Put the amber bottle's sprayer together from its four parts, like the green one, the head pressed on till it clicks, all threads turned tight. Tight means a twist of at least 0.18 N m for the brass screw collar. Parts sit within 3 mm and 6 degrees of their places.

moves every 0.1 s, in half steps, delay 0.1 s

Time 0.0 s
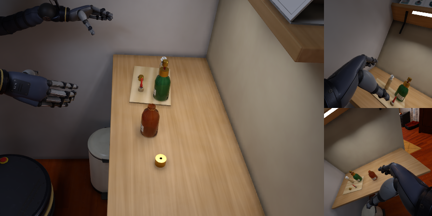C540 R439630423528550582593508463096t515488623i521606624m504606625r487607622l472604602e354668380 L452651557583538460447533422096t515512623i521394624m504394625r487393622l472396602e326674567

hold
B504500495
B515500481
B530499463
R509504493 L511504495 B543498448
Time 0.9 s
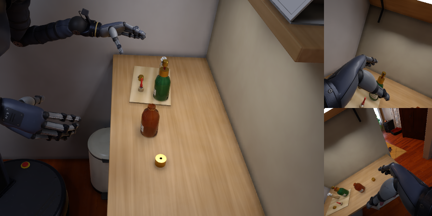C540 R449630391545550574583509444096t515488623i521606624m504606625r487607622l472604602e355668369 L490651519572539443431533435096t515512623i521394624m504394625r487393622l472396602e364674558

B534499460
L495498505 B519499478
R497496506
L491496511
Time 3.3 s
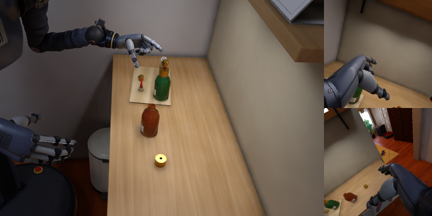C540 R450631378552550569577508436096t515492624i521603625m504604625r488603622l472601603e356668362 L504651500567539436425533442061t515507624i515405625m506456574r490460567l479461560e388674549

R538538548502496498500 L519506520500494504500t500487500i500513500
R550556562502494498500e516530550 L520504532501490508500t500488500i500513500
R555566572502492496500i500499500e515534561 L519504544499486512500t500487500i500510500
R557570576503492496500e514534563 L520504552500482516500t500489500i500505500
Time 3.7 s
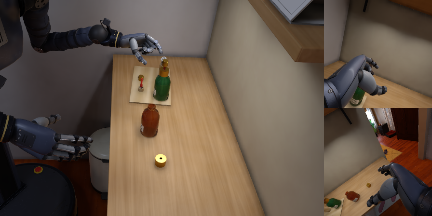C540 R460641390550548572580507440096t515492624i521602625m504602625r488603622l472602604e359674372 L508652506568542441428529437036t515490624i515421625m506457574r490459566l479461559e391674550

R558572578503492496500e513530561 L519504558502476520500t500496500i500504500
R558574578503492494500e513524559 L515504559503472522500t501487498i502516497m500500498r500500498l500500498
R559572575503490494500e511516545 L513504557501470524500t500501500i500501500m501500500r500501500l501500500
R557572576503490494500e512504519 L510504553501470524500t499500500m500500501l500500501
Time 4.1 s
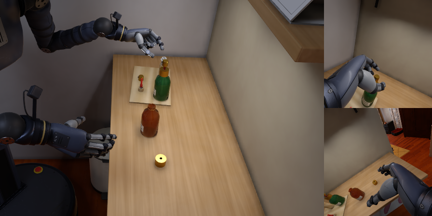C540 R471654405547544576583506445096t515492624i521602625m504602625r487603622l472602604e361678381 L511654518571552452435521426020t516480624i516432624m506457573r490460565l478461558e396674551

R557572576503490494500e518494498 L512508551503472524500t499503501i499492501r500500501l500500501
R557574576505490495500e525492493 L514512551503472526500
R557572576505492495500e536488494 L518516552501470526500
R558570578503492494500e544486499 L521520554501470524500
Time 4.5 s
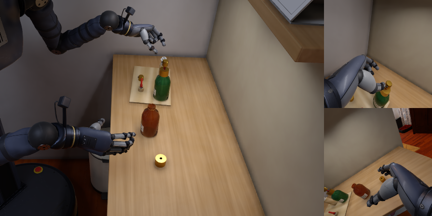C540 R483670422542540581588504452096t515492624i521602625m504602625r487603622l472602604e365678383 L514656529569565468450511414027t515483625i515424625m506457574r490460566l479461559e406675550

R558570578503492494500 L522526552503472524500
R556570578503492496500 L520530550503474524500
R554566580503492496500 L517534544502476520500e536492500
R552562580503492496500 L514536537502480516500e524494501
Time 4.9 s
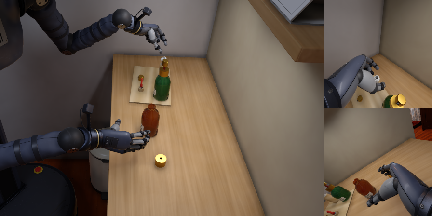C540 R496686441537536585591501459096t515492624i521602625m504602625r487603622l472602604e379674388 L519663542561578483468504405027t515482625i515424625m506457574r490460566l479461559e419674549

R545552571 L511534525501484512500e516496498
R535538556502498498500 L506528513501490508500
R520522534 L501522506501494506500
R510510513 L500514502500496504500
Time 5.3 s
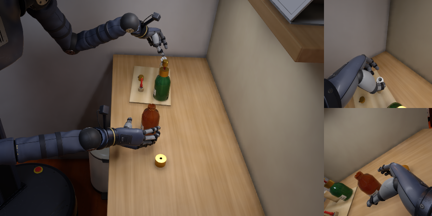C540 R504694454535534587593500462096t515492624i521602625m504602625r487603622l472602604e388671393 L520670546557582489476503403027t515482625i515424625m506457574r490460566l479461559e421673549

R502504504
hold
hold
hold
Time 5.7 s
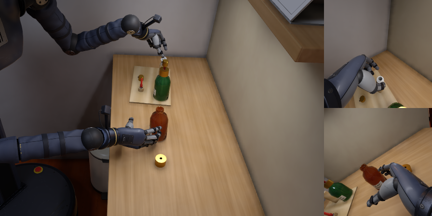C540 R504695454536534587592500462096t515492624i521603625m504602625r487603622l472602604e390670394 L520671546556582489477503403027t515482625i515424625m506457574r490460566l479461559e421673548

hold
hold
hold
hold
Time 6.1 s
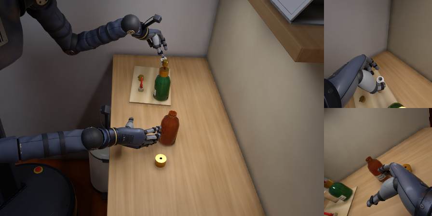C540 R504695454536534587592500462096t515492624i521602625m504602625r487603622l472602604e390670394 L520671546556582489477503403027t515482625i515424625m506457574r490460566l479461559e421673548

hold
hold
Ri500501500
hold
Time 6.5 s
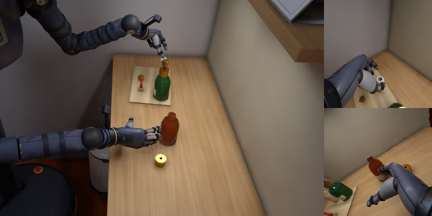C540 R504695454536534587592500462096t515492624i521602625m504602625r487603622l472602604e390670394 L520671546556582489477503403027t515482625i515424625m506457574r490460566l479461559e421673548

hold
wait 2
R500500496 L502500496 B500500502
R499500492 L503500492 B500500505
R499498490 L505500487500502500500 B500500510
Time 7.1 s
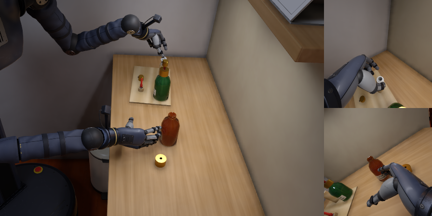C540 R504695454536534587593500462096t515492624i521603625m504602625r487603622l472602604e390670394 L520671546556582490477503403027t515482625i515424625m506457574r490460566l479461559e421673548

R499498488500502500500 L506500485 B500500514
R498500484500504500500 L508500483500504500500 B500500518
R497502478500506500500 L511500478500504500500 B500500520
R497500472500506500500 L515500470500506500500 B500500521
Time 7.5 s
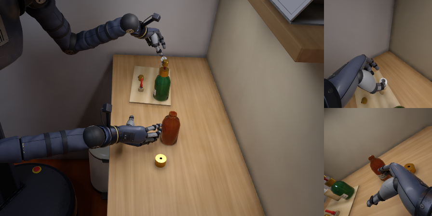C540 R505695458533534588593500465096t515492624i521602625m504602625r487603622l472602604e392671395 L518671550556582491480503402027t515482625i515424625m506457574r490460566l479461559e419674550

R496500468500506500500 L518500464500508500500 B500500521
R496500464500506500500 L519500459500508500500 B500500520
R495500462500506500500 L519500459500506500500 B501500518
R496500464500508500500 L520500461500506500500 B501500516
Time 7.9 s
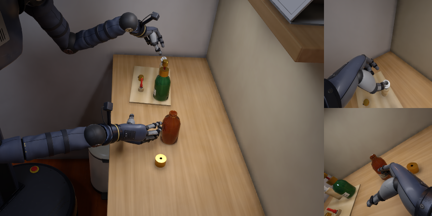C540 R505695460532534588594500466096t515492624i521602625m504602625r487603622l472602604e393672395 L517671551556582492481503402027t515482625i515424625m506457574r490460566l479461559e419674551

R496500468500506500500 L518500464500506500500e519498494 B500500513
R497498474500506500500 L515500470498506500500 B500500509
R497498476 L511500474498506500500
R497500478500504500500 L511498476500506500500
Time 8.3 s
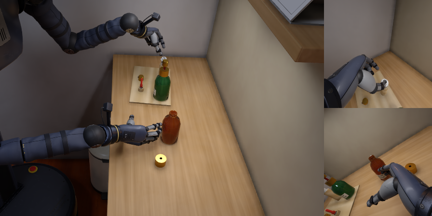C540 R504695458533534588593500464096t515492624i521602625m504602625r487603622l472602604e392674395 L518671550556582491480502402027t515482625i515424625m506457574r490460566l479461559e420674551

R500502480500504500500 L510498481
R499500490 L505500487
R498500496 L501500494
hold
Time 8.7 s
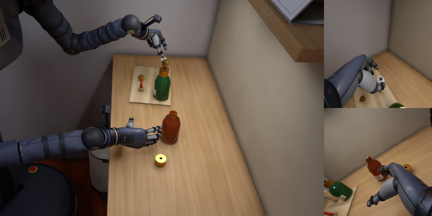C540 R504695454535534587593500463096t515492624i521602625m504602625r487603622l472602604e390675394 L520671546556583490478503403027t515482625i515424625m506457574r490460566l479461559e422674549

R500500500
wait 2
L500500500
hold
R503496496
R510490481
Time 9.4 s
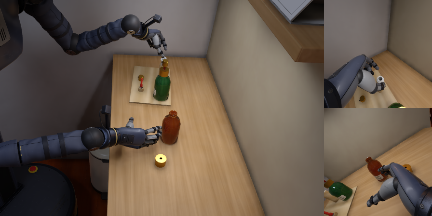C540 R504695454535534587593500463096t515492624i521602625m504602625r487603622l472602604e390675393 L520671546556583490478503403027t515482625i515424625m506457574r490460566l479461559e422674549

R521486471500502500500 Lt500493500i500504500
R539488469500508500500 L500506498
R554494477500514500500 L502512500i500504500
R563502488500520500500 L502518502i500504500
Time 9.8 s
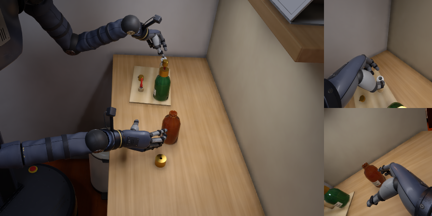C540 R511693449538534586591500459096t515492624i521602625m504602625r487603622l472602604e393673391 L520672546556583490478503403020t515477625i515427625m506457574r490460566l479461559e422674549

R563510502500520500500 L502518502500502500500i499500500
R552518516500514500500e544478545 L502518500t500493498i500505499m500500499r500500499l500500499
R541522525t500505500i500495500m500495500r500495500l500497502e546470529 L500516500t500498500i500501500m500499500l501500500
R530524533l500494503e543468525 L500514498t501493499i501507499m500500499r500500499l500500499
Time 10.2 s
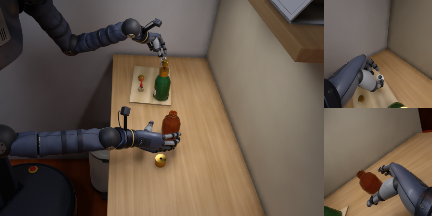C540 R523695450548534581586500449095t515492624i521602625m504602625r487602622l472602604e402669401 L521675546555583489477503403014t515472624i515430625m506457574r490460566l478461559e420675549

R524520535500502500500t500504500i500496500m500495500r500495500l500497502e540468527 L500514498t500503501i500499501m500500501r500500501l500500501
R520516532t500501500i501500500m500499500r500496500l500497501 L500512500i499500500
R515510524t500506501i500497500m500498500r500494500l500496502 L498510502t500497500i500504500
R507506511t500506500i500494500m500494500 Lt500495500i500511500
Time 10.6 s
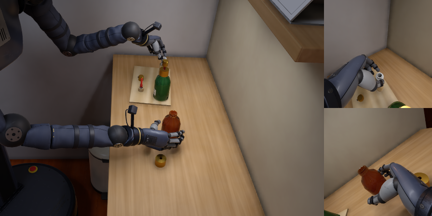C540 R528699457548534581586500449085t515497625i521597626m504597625r488595622l472596607e411662406 L521678546555583489477503403014t515473625i515431625m506457574r490460567l478461560e419675548

Rt500510500i500489500m500488500r500489500l501490502 L500500498500498500500t500495500
Rt500509499i500489500m500488500r500488500l501487502 Lt500498499i500500499r500500499
Rt500510500i500489500m500488500r500488500l500493501 Lt500493498i501503498m500500498r500500498l500500498
Rt500499500i500499500m500499500r500500499 Lt500492498i501504498m500500497r500500497
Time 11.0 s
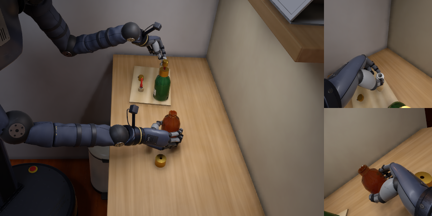C540 R529700457548534581586500449062t515507624i521583626m504584625r487583622l473582610e413661407 L521679546555583490478503403007t516469624i516437625m506456574r490460566l478461559e419675548

Rt500508500i500499500r500499500 Lt500489498i501509498m500500497r500500497l501500497
Rt500517499i500497499m500499499r500499500 Li501510497m500500497r500500497
Rt501520498i499493499m500496499 Lt500492498i501508498m500500497r500500497l501499497
Rt500517499i499492500 Lm500500497r500500497
